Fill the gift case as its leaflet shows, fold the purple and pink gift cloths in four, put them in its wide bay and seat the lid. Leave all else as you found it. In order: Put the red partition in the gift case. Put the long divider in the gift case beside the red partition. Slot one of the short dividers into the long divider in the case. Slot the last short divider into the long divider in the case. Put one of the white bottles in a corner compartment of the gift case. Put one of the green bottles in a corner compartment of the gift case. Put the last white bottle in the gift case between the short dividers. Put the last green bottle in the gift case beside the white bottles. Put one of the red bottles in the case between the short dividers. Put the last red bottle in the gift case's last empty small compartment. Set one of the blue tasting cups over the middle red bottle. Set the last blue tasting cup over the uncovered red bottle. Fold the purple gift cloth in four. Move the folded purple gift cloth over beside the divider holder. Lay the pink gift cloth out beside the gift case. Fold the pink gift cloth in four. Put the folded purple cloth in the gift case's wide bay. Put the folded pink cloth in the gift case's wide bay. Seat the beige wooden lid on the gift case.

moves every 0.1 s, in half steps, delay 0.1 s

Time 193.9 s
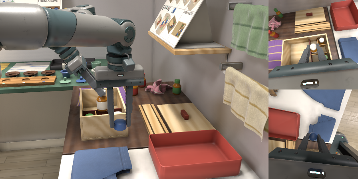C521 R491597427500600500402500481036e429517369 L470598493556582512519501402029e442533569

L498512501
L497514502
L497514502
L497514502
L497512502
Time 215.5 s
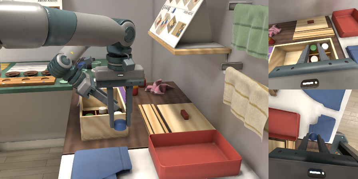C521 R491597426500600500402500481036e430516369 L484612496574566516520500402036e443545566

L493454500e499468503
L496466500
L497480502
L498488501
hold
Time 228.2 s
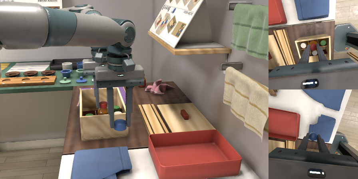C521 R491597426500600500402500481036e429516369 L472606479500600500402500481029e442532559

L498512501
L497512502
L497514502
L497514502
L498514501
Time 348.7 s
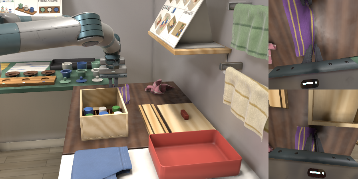C521 R475635561501600500401501489011e460535483 L471635602501600500401501489012e400552648

hold
R498504497500500500497
hold
R498506497
L497504499
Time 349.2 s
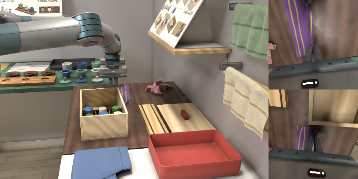C521 R475635561501600500401501489007e460535483 L471635602501600500401501489010e400552648

R498504497498500501497 L497504499500500500497
L497506499
R499498498500500500505 L499498498
hold
hold
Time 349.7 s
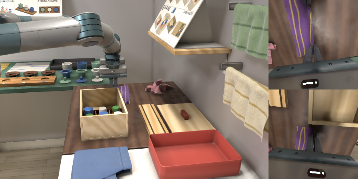C521 R475635561501600500401501489005e460535483 L471635602501600500401501489009e400552648

hold
hold
R499500498500500500497
hold
hold
hold
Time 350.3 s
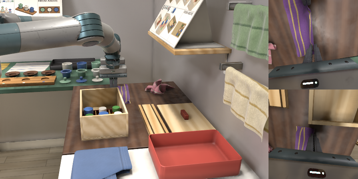C521 R475635561501600500401501489002e460535483 L471635602501600500401501489009e400552648

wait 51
R498496497 L499496498
R498492497 L499492498
R501484497 L499482498
R501476497 L499474498
R501466497500498500500 L498464497500498500500
R499462498 L496460498
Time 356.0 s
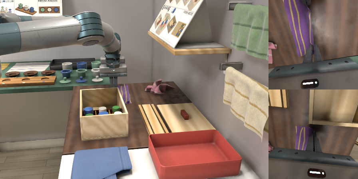C521 R476633561501600500401501489002e460534482 L471633602501600500401501489009e400551648

R499458498501498502500 L496456498
R496456498 L494454499501498502500
R495454496499498503500 L491452496
R491454496 L485452495501498502500
R484454493498496501500 L478452495500498500500
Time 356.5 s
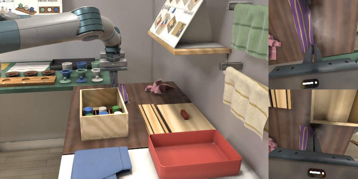C521 R475625561500600500401500488002e460530481 L471625602500600500401500487009e400548649

R477452493500496500500 L472452494500496500500
R471452492500496500500 L467454492
R469452491500496500500e501484494 L465452489500496500500e485476510
R470452490500496500500e495464492 L463452490500496500500e486474511
R470452490500496500500e495464492 L461452491501496502500
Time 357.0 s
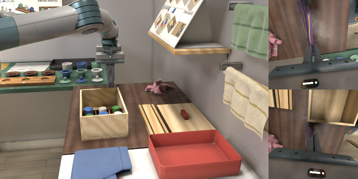C521 R471616560500600500401500485002e460524479 L466616601500600500401501485009e397544651

R469450491500496500500 L461452491501496502500
R467450492 L461452491
R469452491500496500500 L463452490500496500500
R470452490500496500500 L463454490500496500500
R470456490500496500500 L465458489498496501500
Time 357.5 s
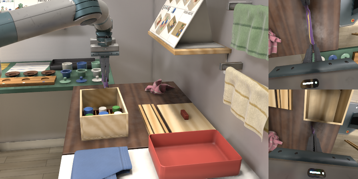C521 R466607559500600500401500483002e458516477 L458607600500600501401500483009e393539654

R474460493499496503500 L469462491
R480470494 L477470493
R487480494 L482478495500498500500
R492488495500498500500
hold
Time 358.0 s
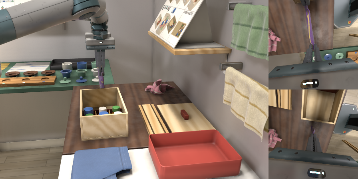C521 R461600558499600500402499481002e458511475 L453600599500600500402500481009e390536655

hold
L499496498
hold
hold
hold
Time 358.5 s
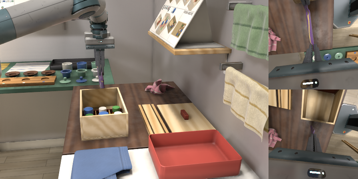C521 R461599558500600500402500480002e457511475 L452599599500600500402500480009e389536655

hold
R498502497 L498500497
R498506497 L498506497
R498514497 L498514497
R499520498 L499522498
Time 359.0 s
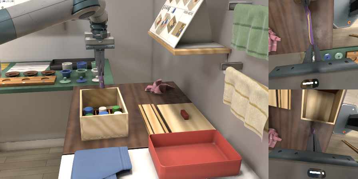C521 R461600558500600500402500480002e457511475 L452600599500600500402500480009e389536655

R499528498 L499528498
R499534498 L499532498
R499536498 L499534498
R502536499 L502534499
R507532500 L507534500
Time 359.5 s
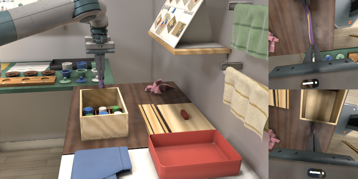C521 R461606558500600500402500480002e458514476 L453605599500600500402500480009e390539656

R514532500 L513532501
R519530500 L520528502
R523528502 L524526504
R525524503 L527526505e519508488
R527524505 L527524505
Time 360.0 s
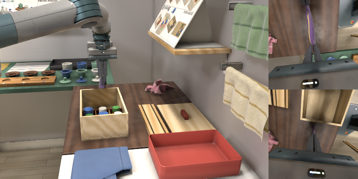C521 R464612558500600500402499480002e459519477 L456612599500600500402500480009e391542655

R527524505 L527524505
R528524504 L528522504
R528524504 L528524504
R528526504 L528524504
R528524504 L528524504
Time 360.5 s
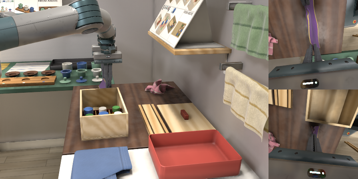C521 R469617559499600500402499480002e460524479 L461617600500600500402500481009e394544653

R528524504 L527524505
R528524504 L528524504
R528524504 L529524505
R528524504 L529524505
R528524504 L529524505
